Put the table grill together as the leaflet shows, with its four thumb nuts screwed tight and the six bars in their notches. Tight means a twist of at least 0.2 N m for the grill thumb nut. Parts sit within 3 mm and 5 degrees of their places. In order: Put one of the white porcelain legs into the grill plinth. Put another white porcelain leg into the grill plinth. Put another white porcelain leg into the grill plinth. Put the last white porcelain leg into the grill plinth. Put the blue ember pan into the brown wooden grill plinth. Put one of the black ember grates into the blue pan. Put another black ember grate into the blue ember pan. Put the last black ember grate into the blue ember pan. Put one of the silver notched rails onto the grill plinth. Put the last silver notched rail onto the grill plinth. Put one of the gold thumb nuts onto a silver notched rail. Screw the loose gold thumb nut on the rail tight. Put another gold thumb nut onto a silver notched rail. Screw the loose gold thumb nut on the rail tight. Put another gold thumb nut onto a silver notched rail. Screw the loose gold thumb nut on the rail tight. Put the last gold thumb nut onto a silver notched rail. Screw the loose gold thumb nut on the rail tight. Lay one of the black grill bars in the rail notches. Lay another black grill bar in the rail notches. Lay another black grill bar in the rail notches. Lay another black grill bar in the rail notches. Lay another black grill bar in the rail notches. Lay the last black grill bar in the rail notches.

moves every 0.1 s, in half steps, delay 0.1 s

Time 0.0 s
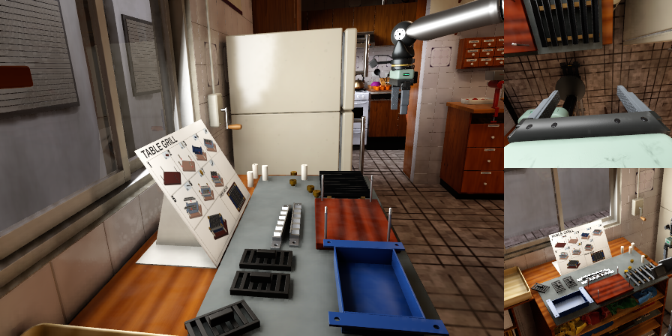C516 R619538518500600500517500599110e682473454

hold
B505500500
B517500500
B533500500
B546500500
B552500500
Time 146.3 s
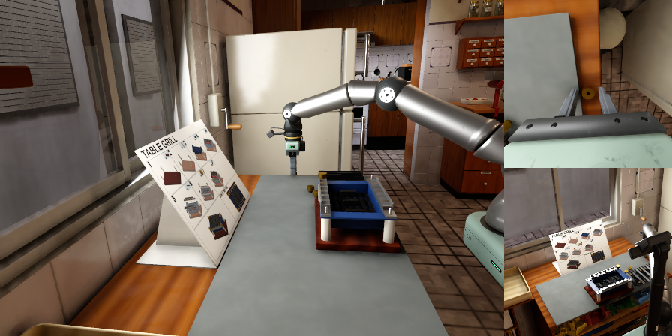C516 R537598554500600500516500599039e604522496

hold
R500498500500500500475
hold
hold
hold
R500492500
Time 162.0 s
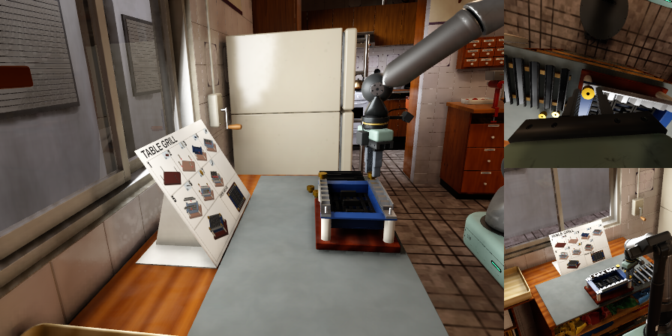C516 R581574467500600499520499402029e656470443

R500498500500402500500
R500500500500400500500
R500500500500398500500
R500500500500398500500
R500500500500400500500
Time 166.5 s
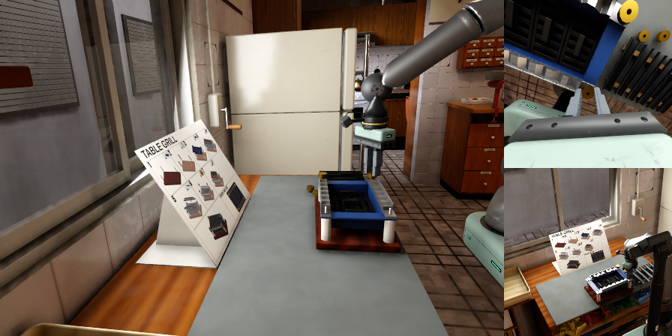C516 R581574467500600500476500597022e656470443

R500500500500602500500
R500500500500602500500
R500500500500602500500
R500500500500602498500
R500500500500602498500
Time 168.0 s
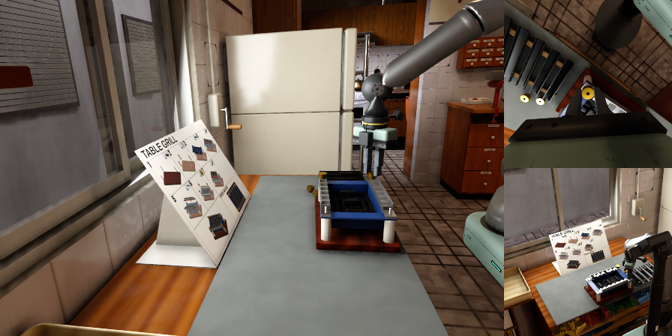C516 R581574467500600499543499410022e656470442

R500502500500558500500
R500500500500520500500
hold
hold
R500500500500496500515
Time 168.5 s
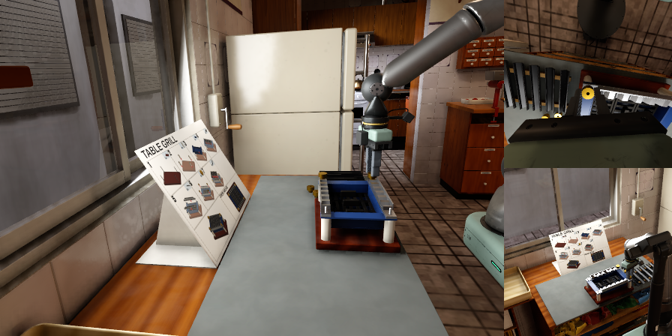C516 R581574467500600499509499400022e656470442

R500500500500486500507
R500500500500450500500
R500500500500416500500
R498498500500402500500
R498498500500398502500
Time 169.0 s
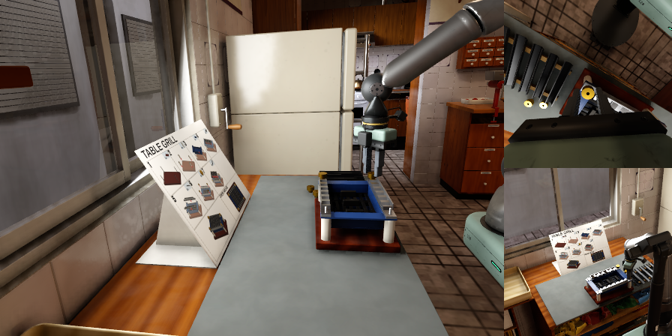C516 R581574467501600500552499415029e655470442

R500500500500398502500
R500500498500400500500
R500500498500400500500
R500500500500398500500
R500500502500398500500
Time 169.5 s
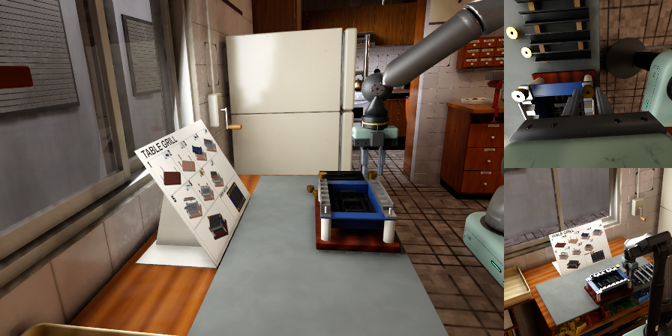C516 R581574467500600500600500495029e656470442

R500500500498400500500
R500500500498400500500
R500500500500398500500
R500500500500400500500
R500500500500400500500
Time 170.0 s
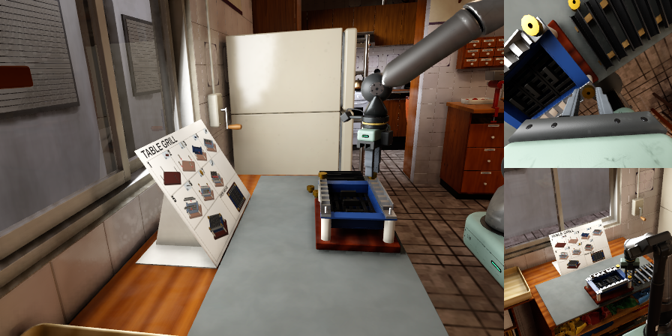C516 R581574467501600500560500580029e655470442

R500500500500398502500
R500500500500398502500
R500500500500400500500
R500500500500400500500
R500500500500400500500
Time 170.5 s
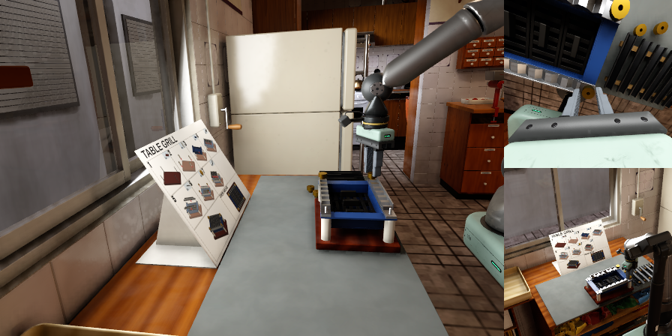C516 R581574467500600500467500594029e656470442

R500500500500398500500
R500500500500398500500
R500500500500400500500
R500500500500400500500
R500500500500398500500
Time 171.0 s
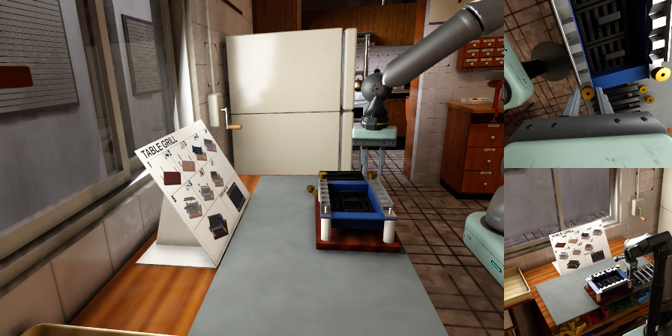C516 R581574467501600500403501526029e656470442

R500500500498398502500
R500500500498400502500
R500500502500400500500
R500500500500406500500
R500500500500442500500
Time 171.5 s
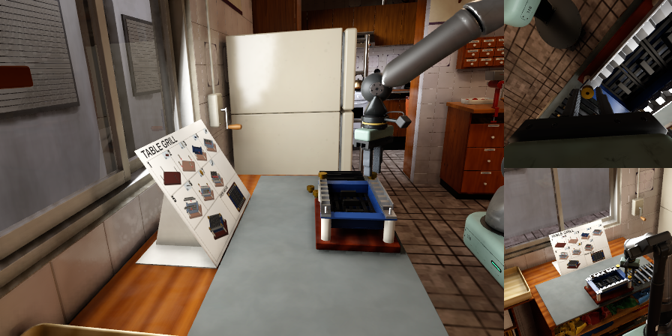C516 R581574467501600500424500435029e655470443

hold
hold
hold
R500500500500504500485
R500500500500514500500
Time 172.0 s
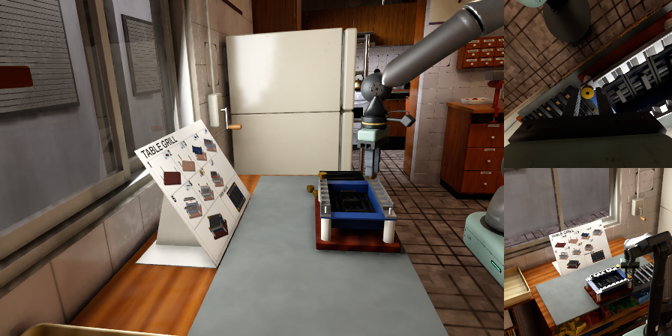C516 R581574467501600500435500424029e655470443

R500500500500548500500
R500500500500584500500
R500500500500598500500
R500500500502600500500
R500500500502602500490
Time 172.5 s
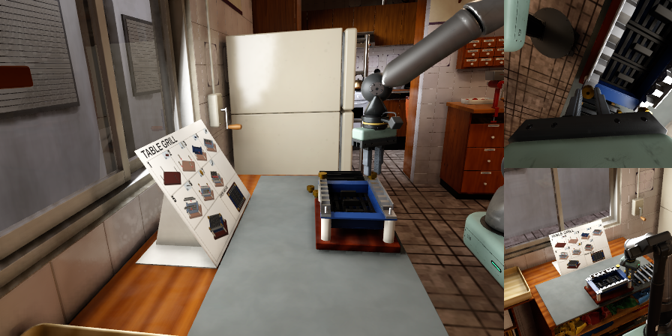C516 R581574467500600499403500478022e656470443

R500500500500602500500
R500500500500600500500
R500500500500600500500
R500502500500602498500
R500502500500600498500
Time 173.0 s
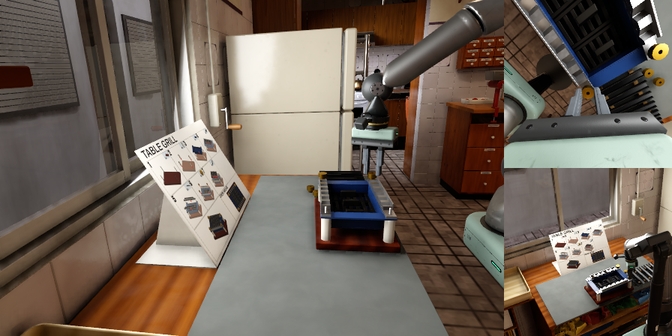C516 R581574467500600500427500568022e656470442

R500502500500600500500
R500502500500602500500
R500502500500602500500
R500502500500600500500
R500502500500600498500
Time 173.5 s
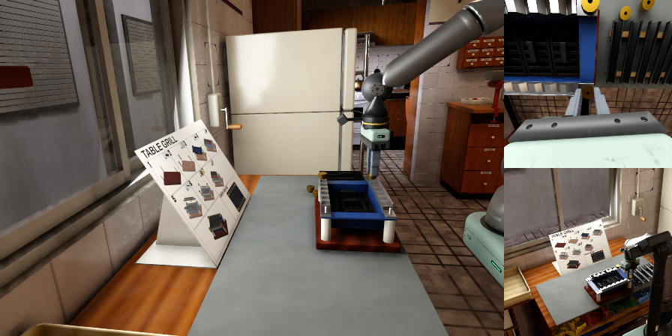C516 R581574467500600500516500599022e656470442

R500502500500600498500
R500502500500600500500
R500502500500602500500
R500502500500602500500
R500502500500600498500
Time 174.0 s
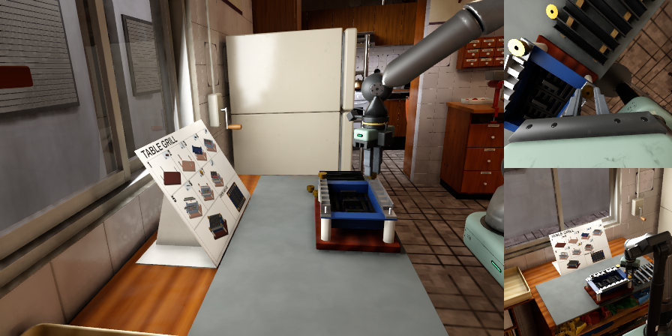C516 R581574467500600499590500543022e656470442

R500502500500600498500
R500502500500600498500
R500502500500602498500
R500502500500602498500
R500502500500600498500
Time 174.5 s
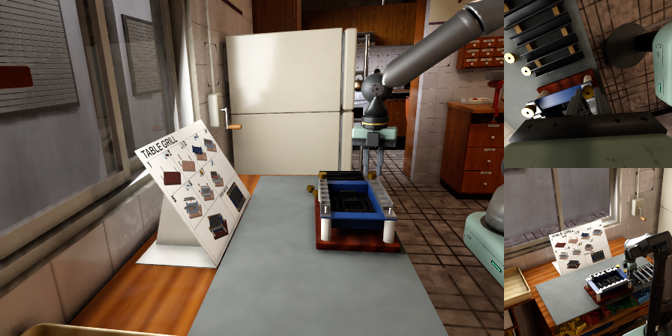C516 R581574467500600499586500449022e655470442

R500502500500600498500
R500502500500600500500
R500502500500594500500
R500502500500558500500
R500502500500520500500
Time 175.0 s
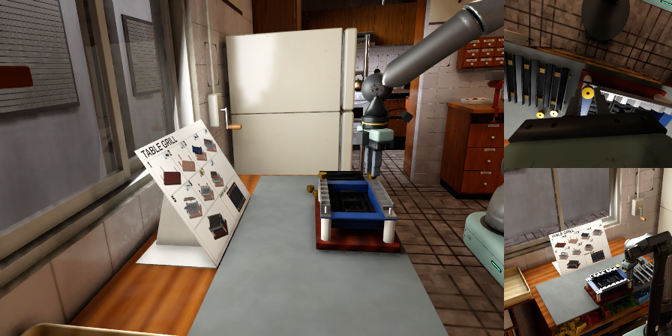C516 R581574467500600499514499401022e655470442

hold
hold
R500502500500494498514
R500500498500484500507
R498500500500450500500
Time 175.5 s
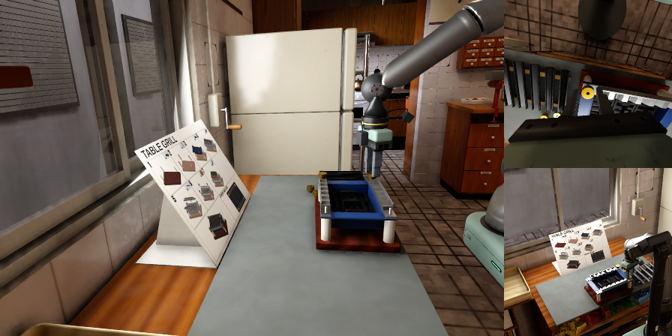C516 R581574467501600499513499401036e655470442

R500498500500416500500
R500500500500402500500
R500498500500400502500
R498500500500400502500
R500500500500400500500
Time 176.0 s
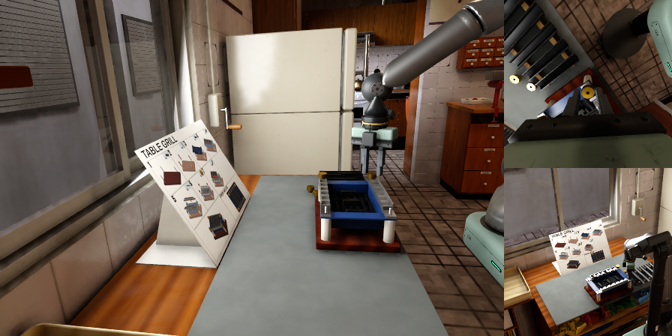C516 R581574467500600500581500442029e656470442

R500500500500398500500
R500500500500398500500
R500500500500400500500
R500500500498400500500
R500500500498398500500
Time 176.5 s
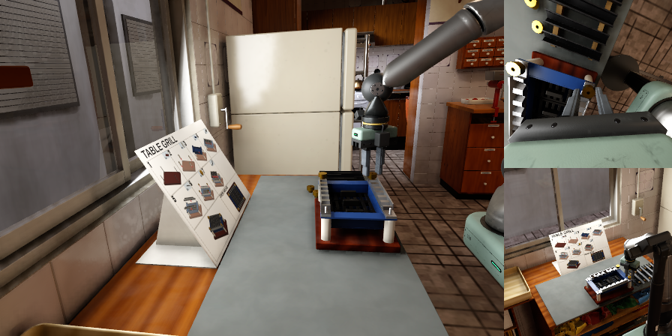C516 R581574467500600500594500535029e656470442

R500500500500398500500
R500500500500400500500
R500500500500400500500
R500500500500398502500
R500500500500398502500
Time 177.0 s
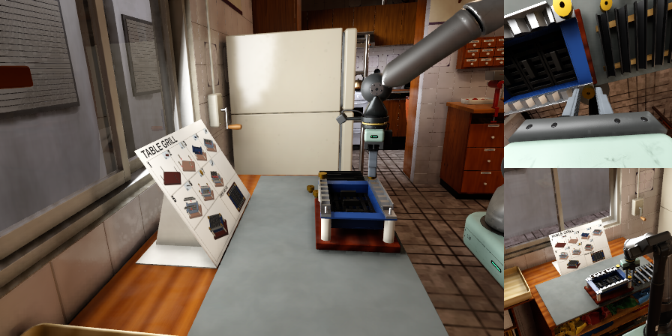C516 R581574467500600500524500597029e655470442

R500500500500400500500
R500500500500400500500
R500500500500398500500
R500500500500398500500
R500500500500400500500
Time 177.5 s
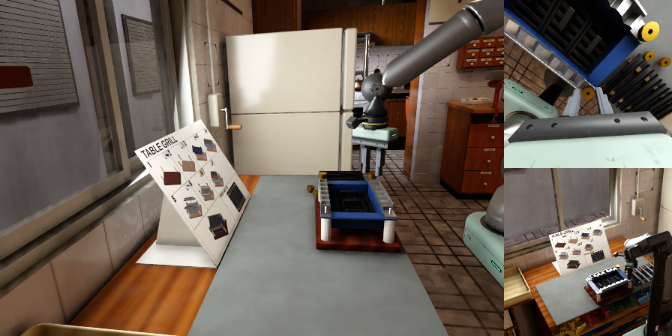C516 R581574467500600500433500574029e655470442

R500500500500400500500
R500500500500400500500
R500500500500400502500
R500500500500398502500
R500500500500398500500
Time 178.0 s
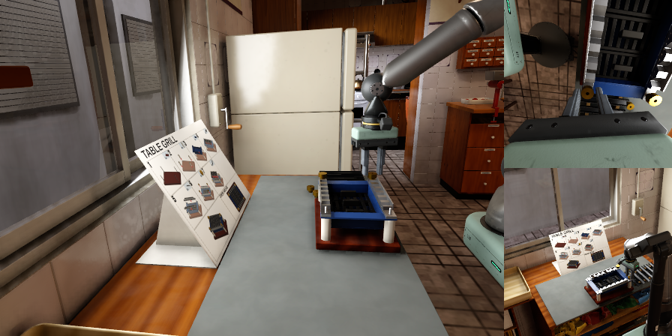C516 R581574467500600500401500486029e656470442

R500500500500400500500
R500500500498406500500
R500500500500442500500
hold
R500500500500498500500
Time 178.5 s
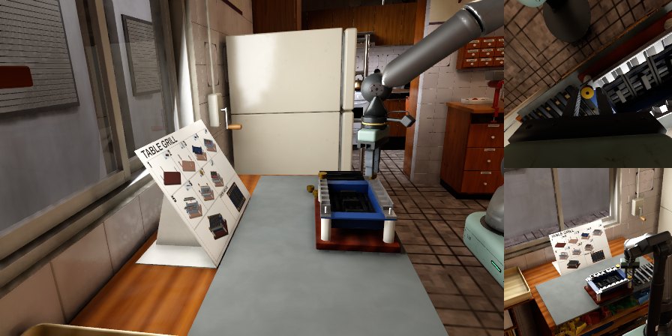C516 R581574467500600500437500423029e655470442

hold
R500500500
hold
hold
R500500500500504500485
R500500500500514500500
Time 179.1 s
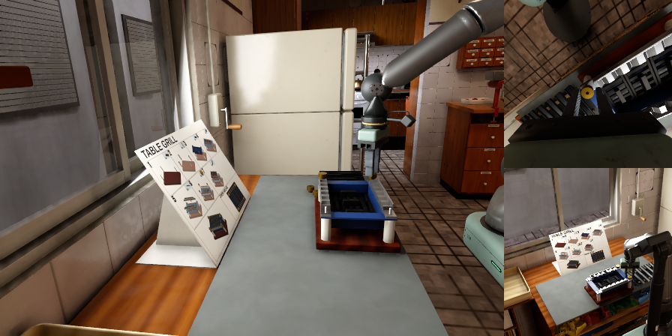C516 R581574467500600500436500423027e655470442

R498500498500548500500
R498500498500584500500
R498500498500600500500
R498500498500602500500
R498500498500602500500
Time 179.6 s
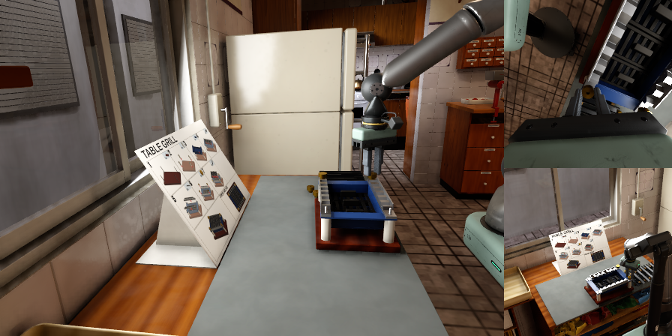C516 R581574467500600500403500477022e655470442

R498500498500602500500
R498500498500602500500
R498500498500604500500
R498500498500604500500
R498500498500602500500
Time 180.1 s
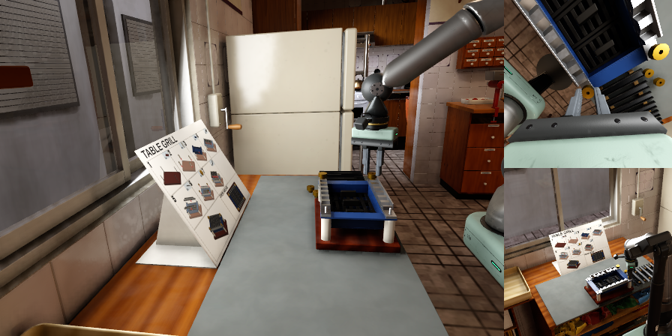C516 R581574467500600500427500568022e656470442

R498500498500602500500
R498500498500602500500
R498500498500602498500
R498500498500602498500
R498502498500604500500
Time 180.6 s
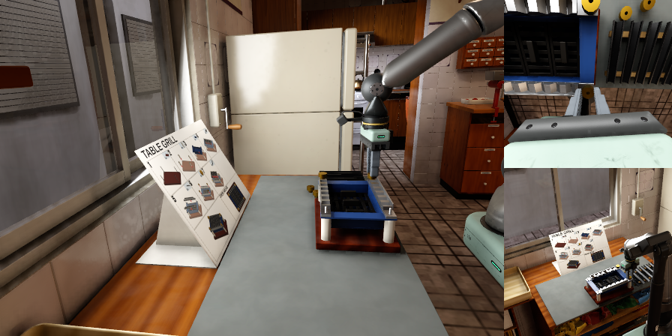C516 R581574467501600500515500599022e655470442

R498502498500604500500
R498502498500602500500
R498502498500602500500
R498502498500602500500
R498502498500604500500
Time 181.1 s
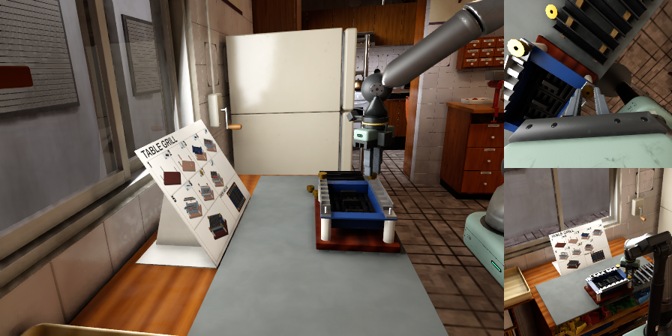C516 R581574467500600499591500542022e655470442

R498502498500604500500
R498502498500596500500
R498502500500562500500
hold
R500500500500506500500
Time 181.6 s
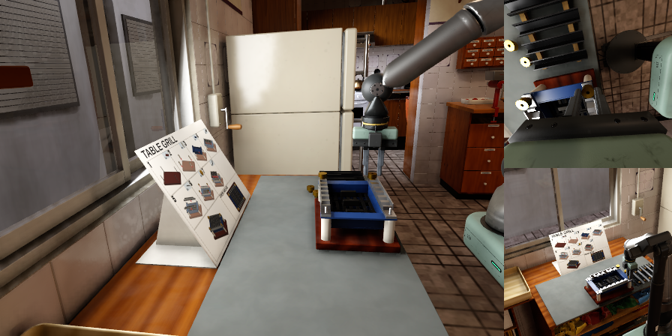C516 R581574467500600500595500470024e655470442

hold
R500500500500502500516
hold
hold
hold
R500498500
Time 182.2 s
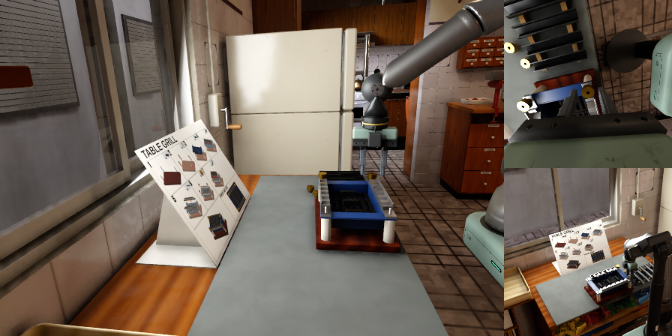C516 R581574467500600500595500469040e655470442

R500482500
R500462502
R497448503500496500500
R492448507500490500500
R484472515500480500500
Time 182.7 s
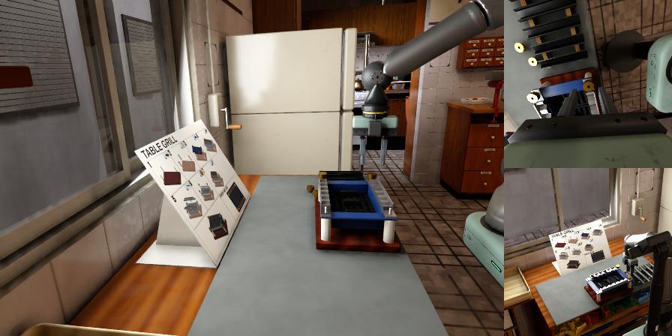C516 R581565467500600500596500471040e659470441

R474502527500466500500
R460524540500448500500
R452534549500434500500
R444542557500424500500e426518539
R437546562500418500500
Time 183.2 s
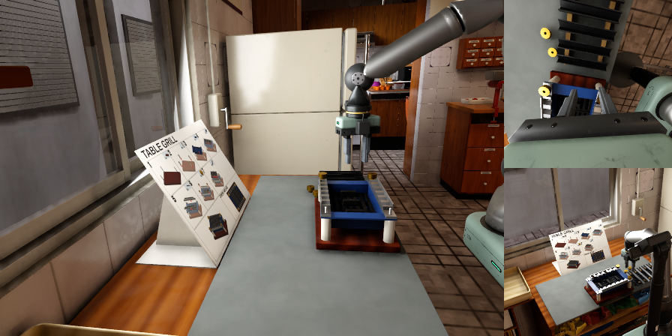C516 R571568477500600500599500517040e649471445

R436546566500416500500
R437546564502414502500
R437546562502416502500
R440544560500418500500
R448540552500428500500
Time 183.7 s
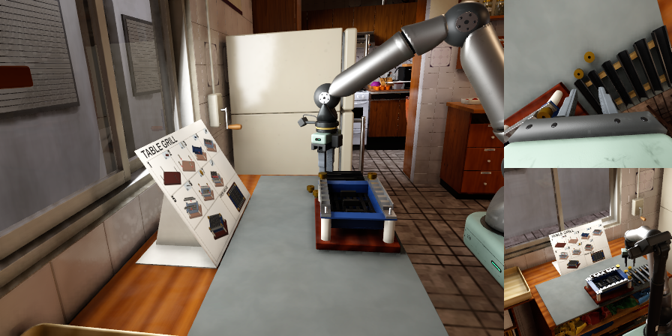C516 R553581495501600500556500583040e628480459

R458532542500442502500
R471520530502460502500
R481512520502476502500
R492506507500488502500
R498502502500496500500
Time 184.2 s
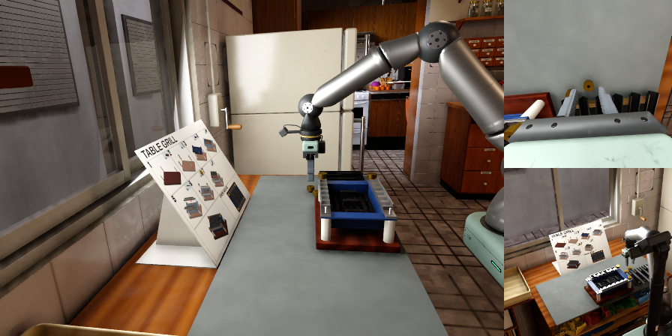C516 R544588504500600500517500599040e618489470

hold
hold
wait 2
R502518500
R502534500
R502536500
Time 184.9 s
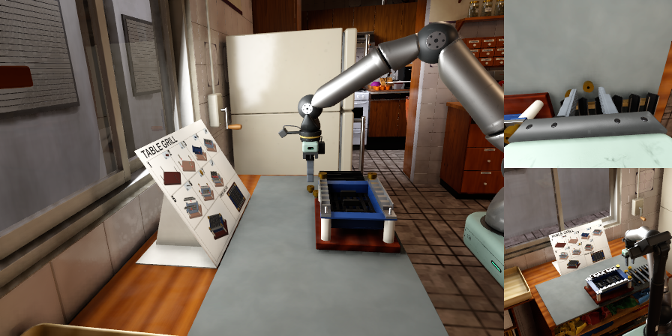C516 R544589504500600500516500599040e617489470

R500530500
R500518500
hold
hold
hold
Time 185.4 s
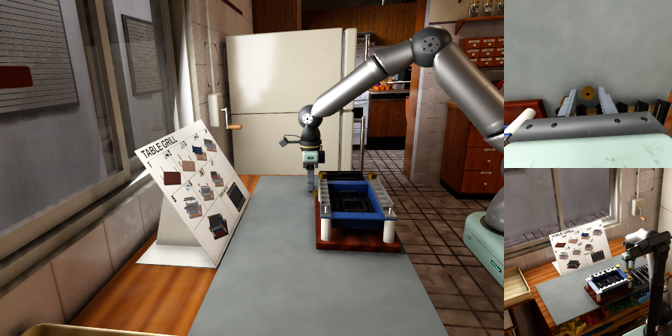C516 R545596504500600500516500599040e615491472

R500500500500500500475
hold
hold
hold
R500496500
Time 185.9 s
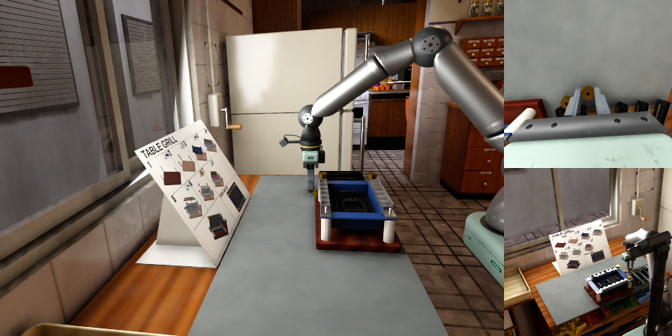C516 R545596504500600500516500599023e615491471

R500482500
R500464500
R500442500
R500428500
R500430500
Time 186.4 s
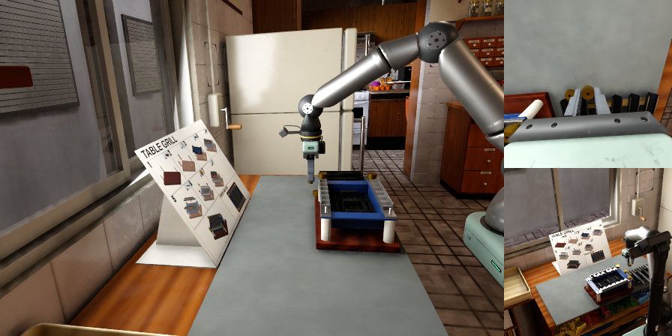C516 R545586504500600500516500599023e618489470

R500446500
R500470500
hold
hold
R500478500
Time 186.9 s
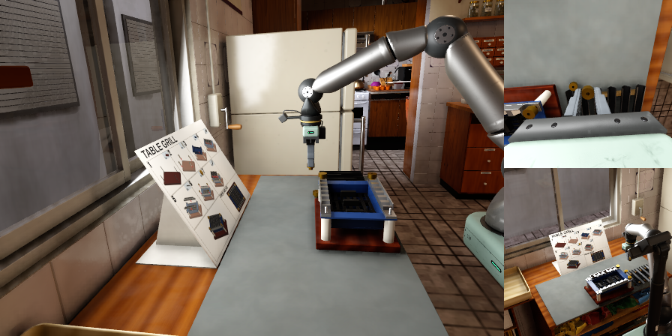C516 R545576504500600500516500599023e621486468

R498456498500498500500
R499440487500490500500
R499440477500478500500
R498458461500462500500
R496484444500448500500
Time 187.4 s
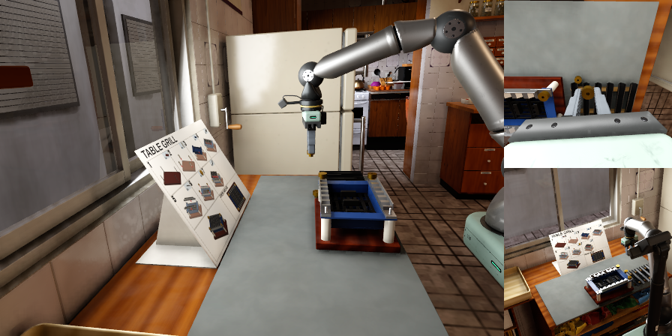C516 R544563500500600500504500600023e624483465

R496494425500432500500
R495494411500418500500
R495494405500410500500e513490487
R493496404498408500500
R495494405498408500500
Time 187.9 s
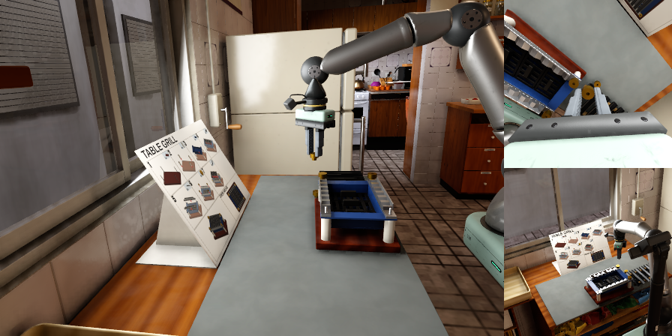C516 R543561477500600500435500576023e629480460

R495494401500408500500
R495494403500408500500
R493496402500408500500
R493496402500408500500
R495494403500408500500
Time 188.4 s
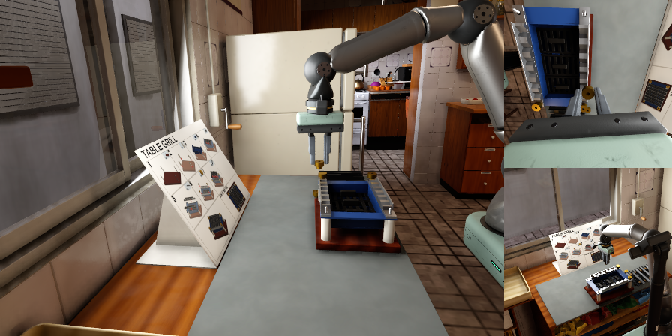C516 R541560450500600500400500497023e629479456

R495494403498408500500
R493494404498410500500
R493494410500418500500
R496496423500428500500
R498500442498444502500
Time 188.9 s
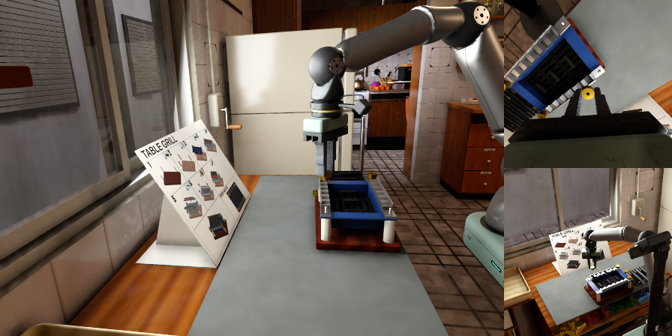C516 R540558424500600501436501423023e624481453

R498508461498462502500
R498522479500478500500
R498532489
R498522498500498500500
R500506500
